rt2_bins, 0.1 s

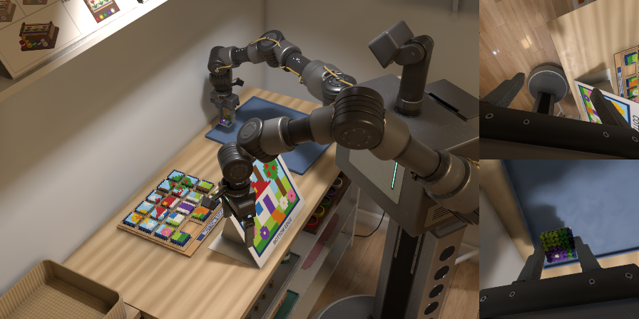R 180 -834 76, -8 -5 -100, -45 89 0, 49. L 535 -19 337, 0 0 -100, 0 -100 0, 110. Base. Camera 959 887 1330, -34 -71 -61, -89 45 -3

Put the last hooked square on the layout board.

0 146 142 129 127 128 129 164 128 128 128 128 128 128 0 128 128 128
